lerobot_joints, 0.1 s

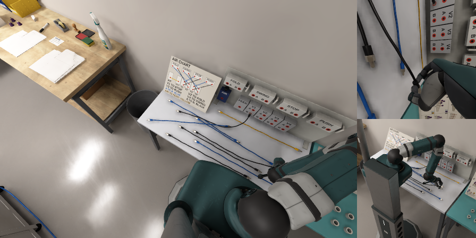R joints 33 75 122 -64 -59, 403 -248 920, 3 -64 -77, 98 18 -11, 3, tips 18 34 107, 18 59 107, 7 45 62. Torso joints 915. Base. Camera -6 204 1846, 38 22 -90, 50 -86 0
{"j1.pos": 32.9, "j2.pos": 74.5, "j3.pos": 121.9, "j4.pos": -63.5, "j5.pos": -59.2, "grip.pos": 3, "thumb_x.pos": 18.1, "thumb_y.pos": 33.8, "thumb_z.pos": 106.6, "index_x.pos": 18.5, "index_y.pos": 58.5, "index_z.pos": 107.0, "middle_x.pos": 6.6, "middle_y.pos": 45.2, "middle_z.pos": 62.2, "t1.pos": 915.2, "forward.pos": 0.0, "left.pos": 0.0, "turn_left.pos": 0.0}

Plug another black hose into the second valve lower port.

{"j1.pos": 26.9, "j2.pos": 68.9, "j3.pos": 122.4, "j4.pos": -52.0, "j5.pos": -67.4, "grip.pos": 0, "thumb_x.pos": 18.0, "thumb_y.pos": 41.3, "thumb_z.pos": 102.0, "index_x.pos": 19.7, "index_y.pos": 52.6, "index_z.pos": 104.4, "middle_x.pos": 6.6, "middle_y.pos": 44.4, "middle_z.pos": 62.7, "t1.pos": 915.2, "forward.pos": 0.1, "left.pos": 0.0, "turn_left.pos": 0.0}
